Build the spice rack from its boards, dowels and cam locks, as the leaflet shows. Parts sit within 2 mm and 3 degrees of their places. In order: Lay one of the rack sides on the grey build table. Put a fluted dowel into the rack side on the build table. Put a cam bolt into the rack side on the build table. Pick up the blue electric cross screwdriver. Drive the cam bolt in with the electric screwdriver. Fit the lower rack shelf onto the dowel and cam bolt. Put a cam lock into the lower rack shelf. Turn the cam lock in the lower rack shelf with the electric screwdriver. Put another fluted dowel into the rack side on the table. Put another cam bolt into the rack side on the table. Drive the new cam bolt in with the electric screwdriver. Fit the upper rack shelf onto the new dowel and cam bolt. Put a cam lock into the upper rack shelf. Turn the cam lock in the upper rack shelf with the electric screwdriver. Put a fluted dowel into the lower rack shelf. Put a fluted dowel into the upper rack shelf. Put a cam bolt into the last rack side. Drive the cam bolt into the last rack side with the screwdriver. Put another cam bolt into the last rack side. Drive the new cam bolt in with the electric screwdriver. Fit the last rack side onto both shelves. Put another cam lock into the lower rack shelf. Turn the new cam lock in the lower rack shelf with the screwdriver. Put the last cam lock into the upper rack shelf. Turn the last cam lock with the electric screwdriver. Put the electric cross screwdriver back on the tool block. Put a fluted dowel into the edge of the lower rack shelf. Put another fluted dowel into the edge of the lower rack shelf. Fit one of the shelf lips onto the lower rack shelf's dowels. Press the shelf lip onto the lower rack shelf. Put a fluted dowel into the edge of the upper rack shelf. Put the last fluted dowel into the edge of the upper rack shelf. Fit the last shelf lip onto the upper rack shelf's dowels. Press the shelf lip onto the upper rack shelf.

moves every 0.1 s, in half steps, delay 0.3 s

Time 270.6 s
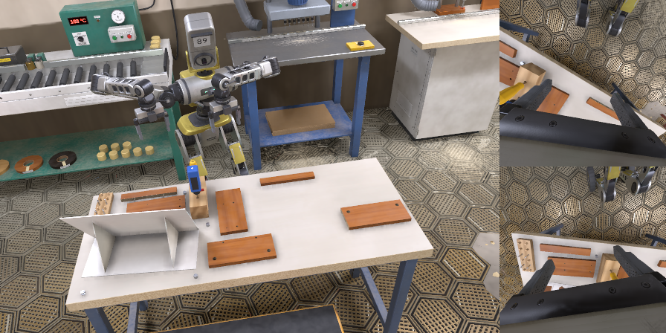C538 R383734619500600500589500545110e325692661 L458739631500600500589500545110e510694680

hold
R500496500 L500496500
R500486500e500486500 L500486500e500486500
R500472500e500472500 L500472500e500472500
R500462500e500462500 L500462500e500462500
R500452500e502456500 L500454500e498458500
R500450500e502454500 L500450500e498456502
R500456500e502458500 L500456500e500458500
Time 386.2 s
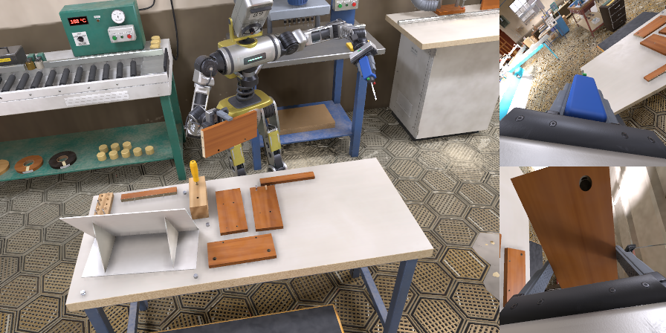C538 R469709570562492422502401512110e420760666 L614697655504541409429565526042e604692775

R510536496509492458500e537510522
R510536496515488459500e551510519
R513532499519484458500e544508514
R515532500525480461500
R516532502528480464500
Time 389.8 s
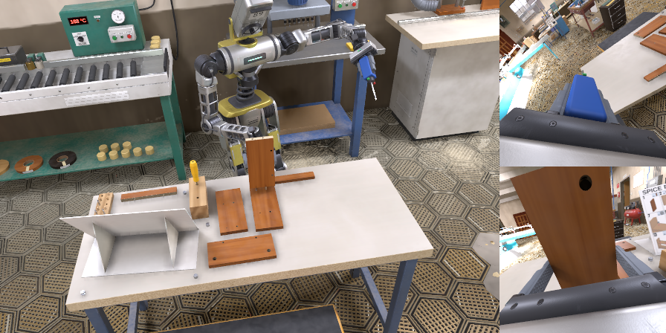C538 R494757585508500400400500492110e435767686 L614697655504541409429565526042e604692775

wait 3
R500496500
hold
hold
R500504500
R500512500
R500520500
R500526500500502500500
R500530500
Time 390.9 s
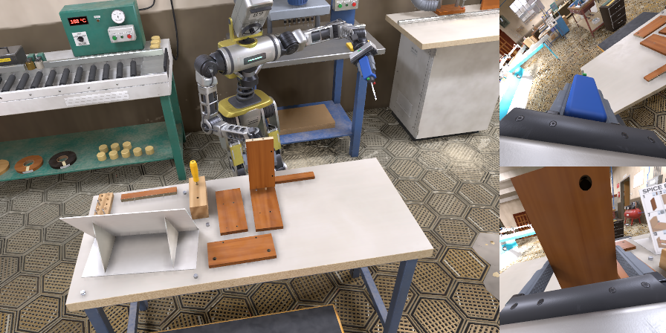C538 R494758585508500400400500492110e435767686 L614697655504541409429565526042e604692775

R500532500
R500530500
R500524500
R500514500e496500498
R500504500
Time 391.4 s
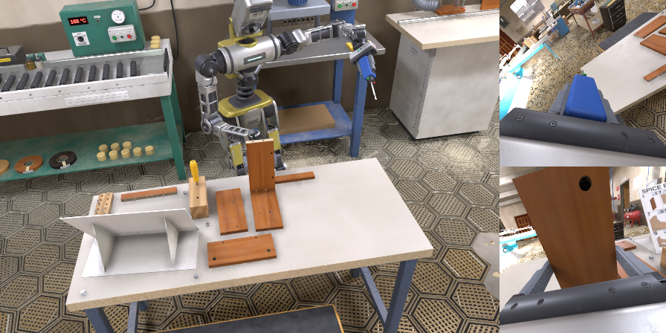C538 R494760585508498400400500492110e435767686 L614697656504541409429566526042e604692775

R499502502
hold
hold
hold
R499502502504500500510
hold
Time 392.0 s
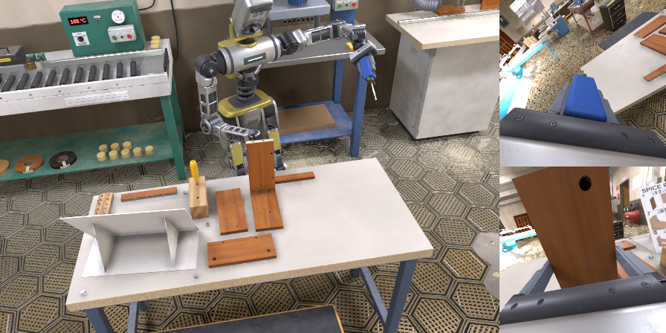C538 R494760585508499400400500492110e434767685 L614697655504541409429565526042e604692775

hold
hold
R499504502
R498512504
R499524508500500500500
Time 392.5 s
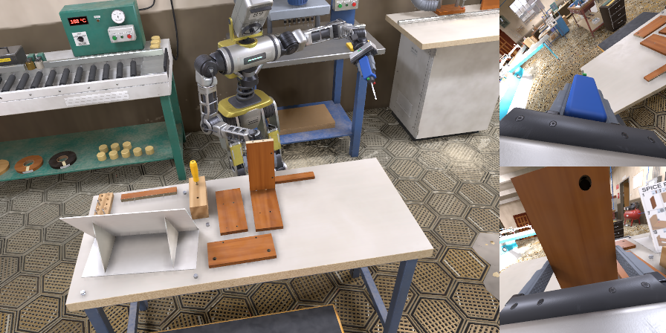C538 R494760585508499400400500492110e434767685 L614697655504541409429565526042e604692775

R500534511
R500536511
R500536511502500501500
R498536510
R497536512500500500500
